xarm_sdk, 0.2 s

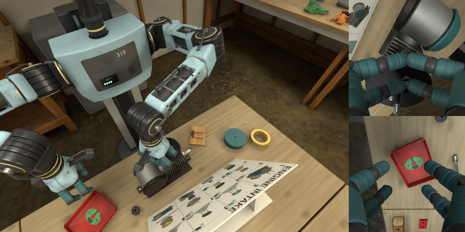R 411 -266 216, 0 0 -100, 100 0 0, 41, tips 18 -29 131, 19 29 131, -19 28 131, -19 -29 131. L 456 -32 180, 0 0 -100, -84 -54 0, 0, tips 19 6 109, 19 -7 109, -19 -9 109, -19 8 109. Base. Camera 706 -87 723, -54 28 -79, 54 84 -7
right.set_servo_cartesian([410.9, -266.0, 216.4, 180.0, -0.2, 90.0])
right.set_gripper_position(315)
right.move_thumb(18.3, -28.7, 131.2)
right.move_index(18.6, 28.9, 131.0)
right.move_middle(-18.6, 28.4, 131.0)
right.move_ring(-18.6, -28.7, 130.8)
left.set_servo_cartesian([455.7, -31.5, 180.5, -180.0, 0.3, -57.4])
left.set_gripper_position(0)
left.move_thumb(18.6, 6.4, 109.0)
left.move_index(18.6, -6.6, 108.8)
left.move_middle(-18.6, -8.6, 109.3)
left.move_ring(-18.6, 8.2, 109.1)
base.move(0.0, 0.0, 0.0)

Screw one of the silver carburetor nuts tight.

right.set_servo_cartesian([410.9, -265.8, 216.4, 180.0, -0.1, 90.0])
right.set_gripper_position(318)
right.move_thumb(18.3, -29.0, 131.2)
right.move_index(18.6, 28.7, 131.1)
right.move_middle(-18.6, 28.6, 130.8)
right.move_ring(-18.6, -28.8, 130.6)
left.set_servo_cartesian([444.2, -33.8, 178.9, -180.1, 0.3, -95.8])
left.move_thumb(18.6, 4.9, 107.0)
left.move_index(18.6, -4.9, 107.2)
left.move_middle(-18.6, -4.6, 107.5)
left.move_ring(-18.6, 4.3, 107.2)
